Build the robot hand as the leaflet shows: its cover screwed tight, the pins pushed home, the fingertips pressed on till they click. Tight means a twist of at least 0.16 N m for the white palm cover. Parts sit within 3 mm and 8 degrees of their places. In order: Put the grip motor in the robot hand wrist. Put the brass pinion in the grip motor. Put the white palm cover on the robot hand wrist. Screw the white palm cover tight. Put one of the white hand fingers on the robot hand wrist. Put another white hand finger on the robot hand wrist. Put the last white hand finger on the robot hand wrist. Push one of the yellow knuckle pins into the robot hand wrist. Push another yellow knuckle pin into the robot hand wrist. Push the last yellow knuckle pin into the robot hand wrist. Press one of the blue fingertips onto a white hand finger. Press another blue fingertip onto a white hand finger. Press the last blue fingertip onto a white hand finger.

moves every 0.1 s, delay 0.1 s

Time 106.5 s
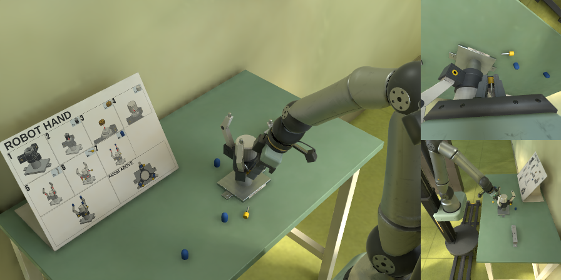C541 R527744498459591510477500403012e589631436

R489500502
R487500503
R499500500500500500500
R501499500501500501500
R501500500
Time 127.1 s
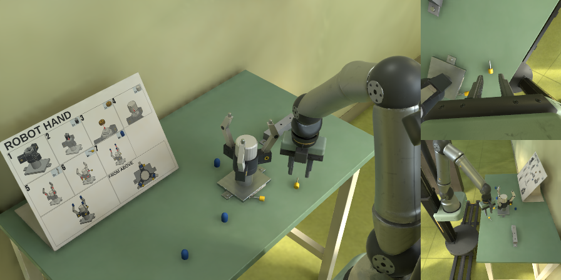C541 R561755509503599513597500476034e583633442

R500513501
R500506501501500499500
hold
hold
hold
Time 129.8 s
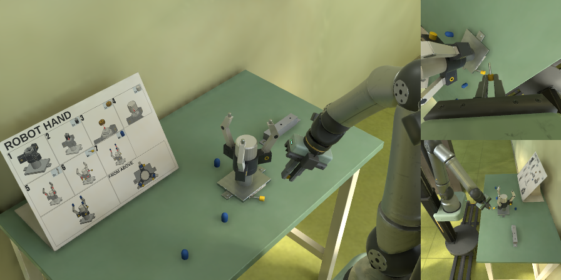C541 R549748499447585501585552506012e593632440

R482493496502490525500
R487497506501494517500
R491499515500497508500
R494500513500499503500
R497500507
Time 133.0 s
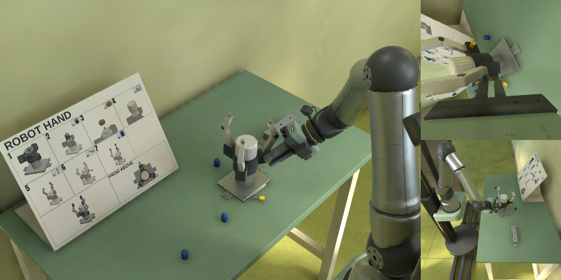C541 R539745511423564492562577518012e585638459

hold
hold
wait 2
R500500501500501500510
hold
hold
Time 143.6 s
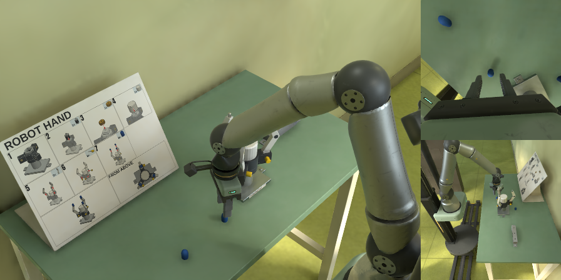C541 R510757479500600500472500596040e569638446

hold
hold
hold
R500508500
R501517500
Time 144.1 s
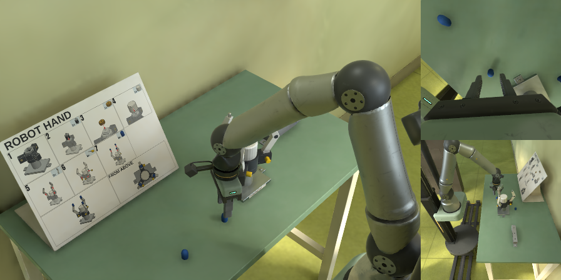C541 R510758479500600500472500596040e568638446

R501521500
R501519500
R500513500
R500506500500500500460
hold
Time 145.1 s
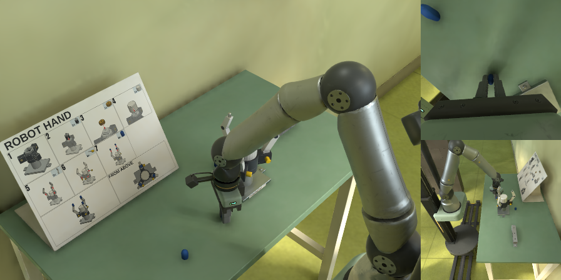C541 R510765479500600500472500596012e565640449

R501461501
R501449502
R501442502
R501440503
R502439504
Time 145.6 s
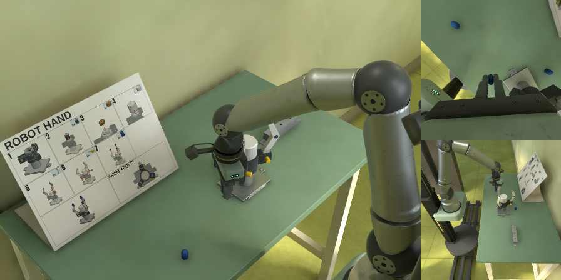C541 R511737480499600500472500596012e579634439

R503440505
R504440507
R505443511
R508455517
R511469524
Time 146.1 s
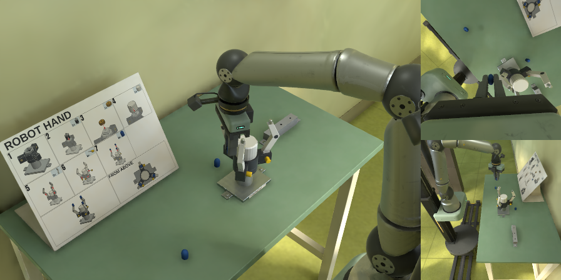C541 R514706485499600500472500596012e587632434

R514485529500501500500
R516497531
R512505524
R507511515
R503516507
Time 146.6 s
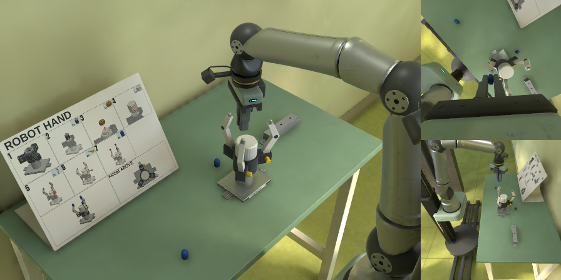C541 R520704498499600500473500596012e586632437

R502519503
R501513501
R500505500
R500501500
hold
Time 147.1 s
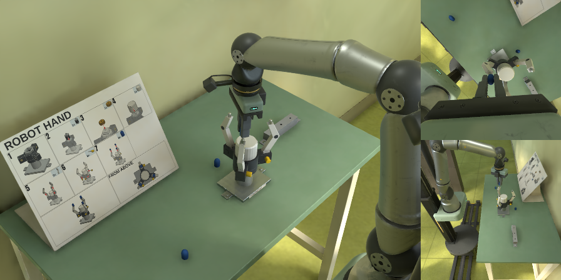C541 R521710499499600500473500596014e585632438

hold
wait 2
R500501499500500499500
R499503498501500499500
R499505498501500499500
R500505499501500499500
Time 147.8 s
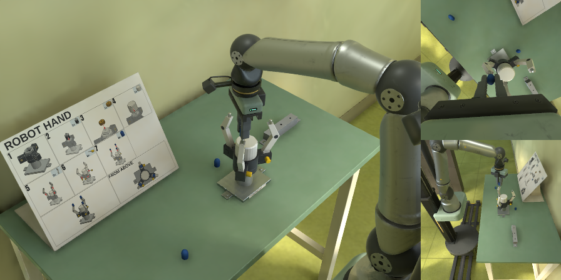C541 R520711498500600501473499596016e585632438

R500505500
R500505500
R500505500
R500505500
R500505500
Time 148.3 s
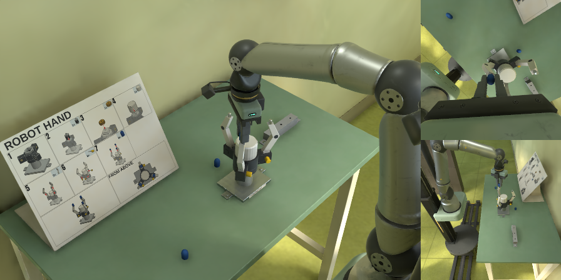C541 R520713498501600501473499596016e584633438

R500506500
R500507500
R500507500
R500508500
R500510499
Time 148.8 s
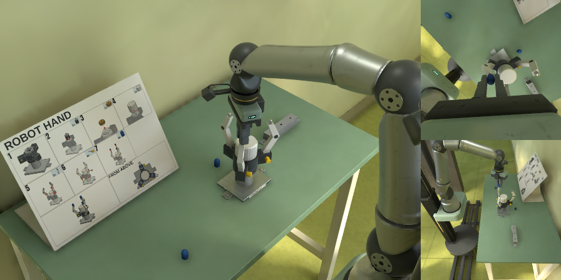C541 R520715498501600502473499596016e584633439

R500509499
R500510500
R500511500
R500500500
hold
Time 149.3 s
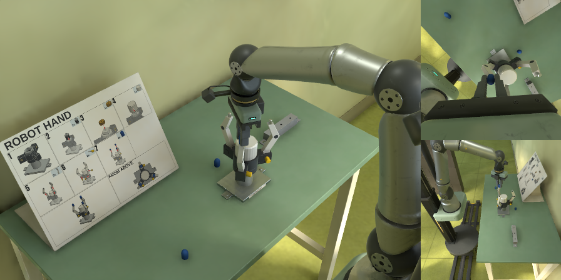C541 R520716498501600502473499596016e584633439

R500501500
hold
hold
hold
R502501503496499502500
R504501506493499503500
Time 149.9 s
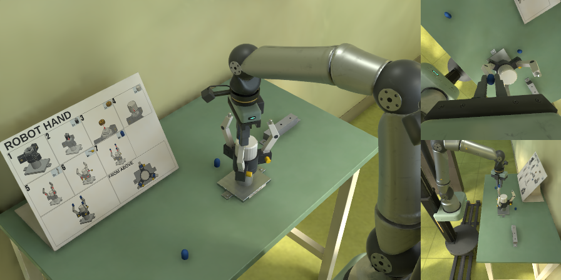C541 R521716499500600499472501596016e584633439

R502502502496500501500
R500503496501500499500
R499503495
R499503497501500499519
hold
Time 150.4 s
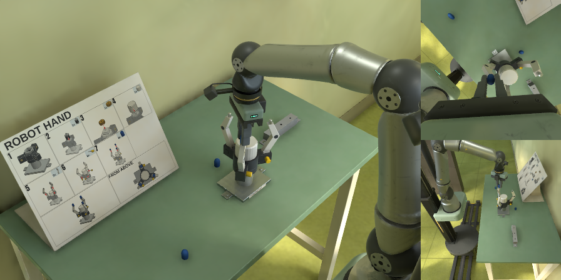C541 R521716498500600498472502596029e584633439

hold
hold
R500498500
R500489500
R499480498500499501505
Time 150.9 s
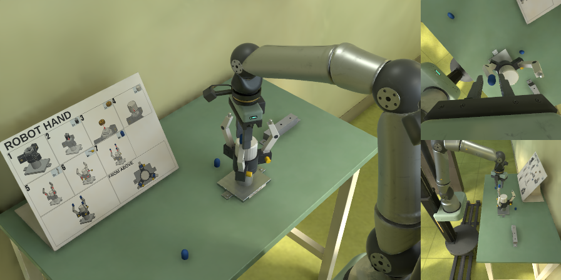C541 R521714498500600498472502596035e584633439

R494483491500497500500
R488494484500495500500
R481512474500492500500
R477527466501490500500
R473535462501489500500
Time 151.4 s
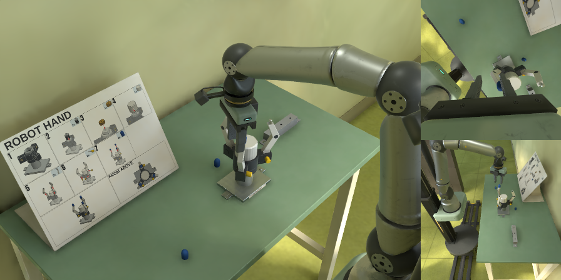C541 R513716487500600499461501592040e583632437

R471537460500488500500
R470538458500487500500
R471537458500487501500
R471537458500487501500
R471537459500488500500
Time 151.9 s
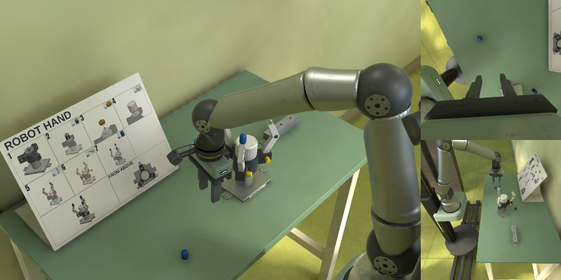C541 R497737465500600499440501580040e572635439

R472537461501488500500
R474535464501489501500
R483533476500493501500
R492529488500496500500
R497517496
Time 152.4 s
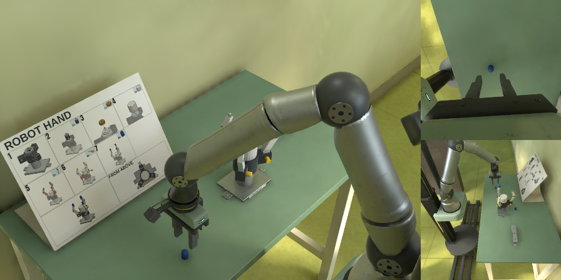C541 R486755449501600500427500569040e557642441

R499506499
R500501500
hold
hold
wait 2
R500509501
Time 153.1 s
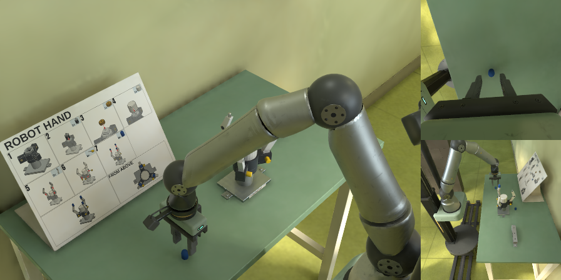C541 R485757449500600500427500569040e556642442

R500518501499500501500
R499521501
R500519501
R500513500
R500505500500500500460
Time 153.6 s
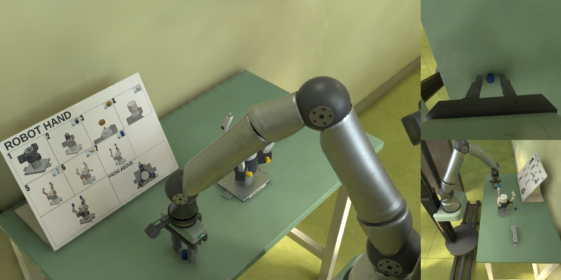C541 R485766449500600499427500569040e551645444

hold
R500500500
hold
R500498500
R500489500
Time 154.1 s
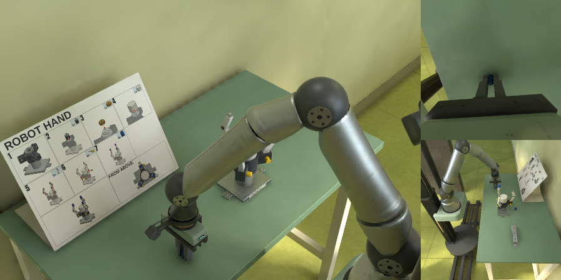C541 R485766449500600499427500569012e551645444

R501477502
R507464508500502500500
R513454516500504500500
R519451524500505500500
R522452529500507499500
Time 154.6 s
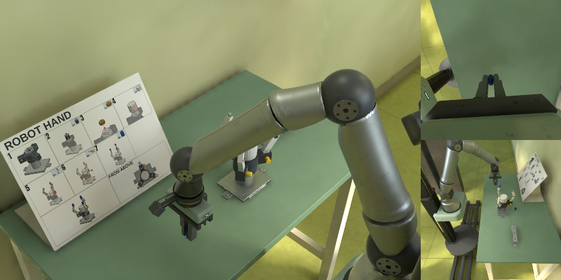C541 R490746456499600500431499572012e565638441

R523452531500507499500
R523453530500507499500
R524453530500507499500
R524454532500507500500
R526457534500507500500
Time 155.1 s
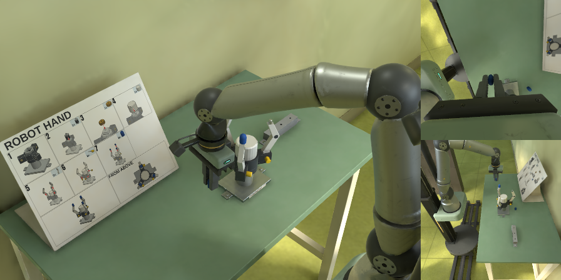C541 R504720472499600500441500581012e582633435

R528461536500508499500
R530467540500509499500
R532474543500510500500
R535482546500510500500
R536490547501510500500
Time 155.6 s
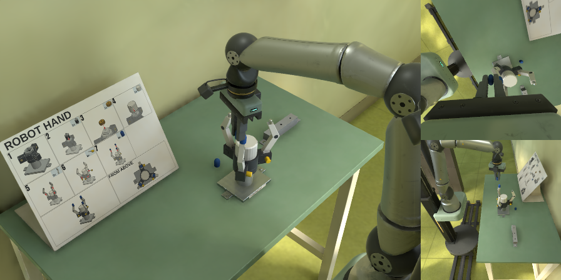C541 R521703495499600499456500590012e588632435

R536497547501511499500
R535500545500510499500
R528506536500508500500
R519511525500506500500
R511516513
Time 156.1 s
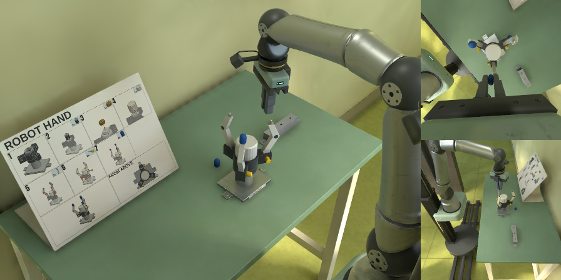C541 R537704516499600499472501596012e587633442

R505519507501501500500
R501513502
hold
hold
R500500499
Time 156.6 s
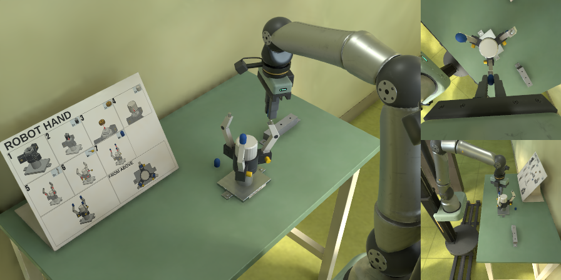C541 R539710518499600500473500596014e586633443

hold
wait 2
R500501500
R501503500499501501500
R501505500
R501505500
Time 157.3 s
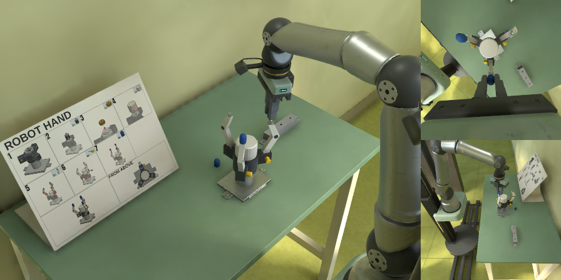C541 R539711518499600499473500596016e586633443

R500505500
R500505500
R500505500
R500505500
R500505500
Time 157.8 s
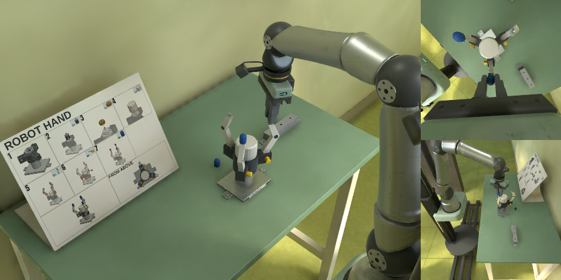C541 R539714518498600499473500596016e586633443

R500506500
R500506500
R500507500
R500508500
R500509500
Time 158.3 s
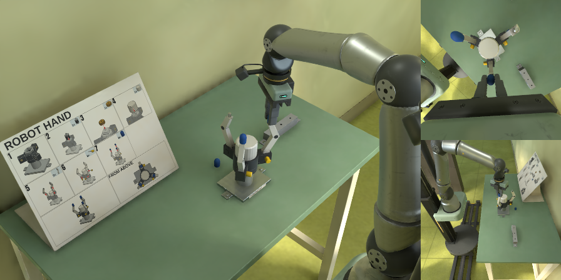C541 R539715518498600500473500596016e586633444

R500509499
R500510499
R500511500
R500500501
R500500500
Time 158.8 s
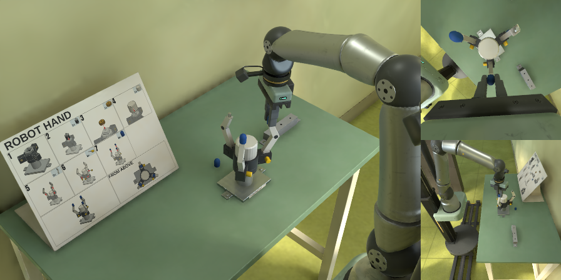C541 R539716518498600500473500596016e586633444

hold
hold
hold
hold
R497501498501500496500
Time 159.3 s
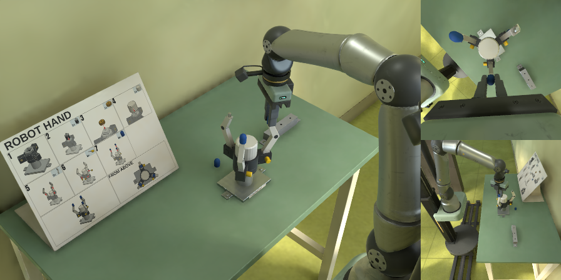C541 R539716518498600499473500596016e586633444

R495501497502500493500
R499502498
R505503501499500501500
R505503501
R503503501499500501520
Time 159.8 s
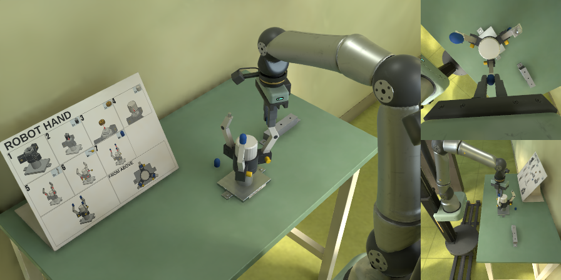C541 R539716517502600500473500596016e585633444

hold
hold
hold
R500498500
R500490500
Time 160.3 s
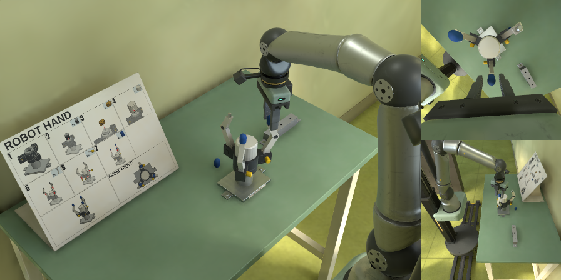C541 R539716517502600500473501596036e585633444

R500481502500499500504
R500477508498494500500
R500478518496489499500
R498487531494482499500
R497496541491476500500
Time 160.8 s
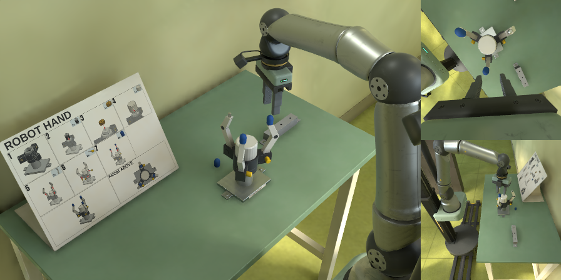C541 R539706525503600495458506590040e582636451

R496502548489470500500
R494506550488467501500
R488515541487465503500
R482525528486465505500
R475534509486467506500
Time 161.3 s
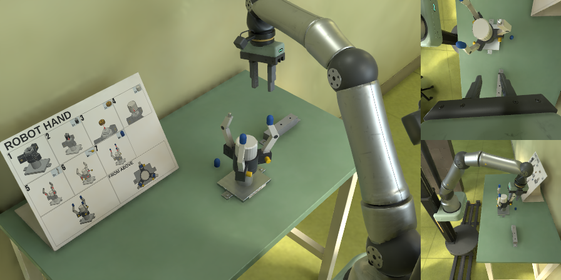C541 R534712547509596475413520545040e571655482

R470541494487471507500
R468544482489475507500
R469544477491478507500
R469543475491479507500
R469543476491481507500
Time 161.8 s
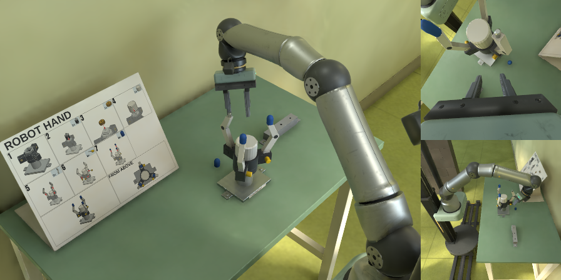C541 R517735539513591460401512496040e562667490

R471542478491482507500
R475538480492484507500
R484533487495490505500
R493528494497496502500
R498516498
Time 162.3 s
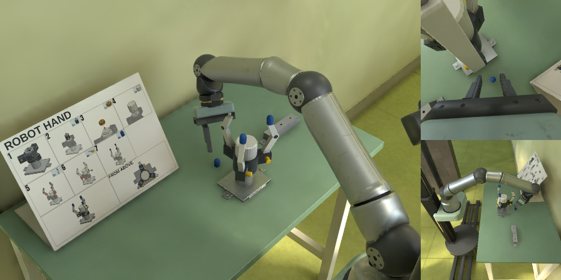C541 R506755530515587452404500472040e556677495

R499507500
hold
hold
hold
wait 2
R501509500
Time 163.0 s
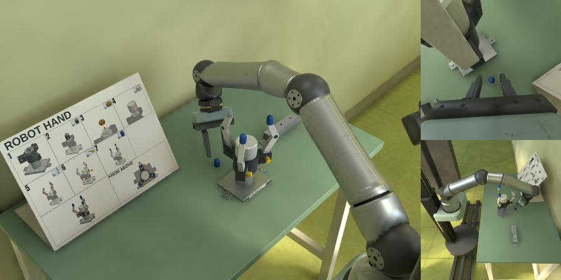C541 R506757530514586452404500472040e556678495

R501517499
R500521499
R500519500501500501500
R500513500
R500505500500500500460
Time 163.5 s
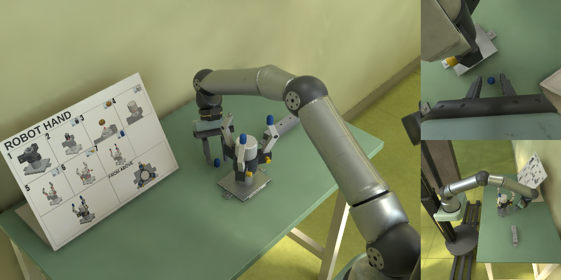C541 R506765530514587452404500472040e556680497

hold
hold
hold
R500498500
R500489500
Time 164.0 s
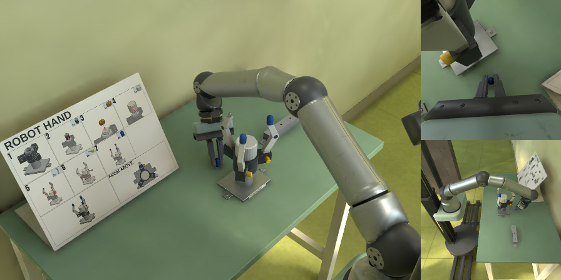C541 R506766530514587452404500472012e555681497

R501478501500501500500
R506464506501504500500
R512454512502507500500
R517449518502510500500
R520450522502513500500e515483495
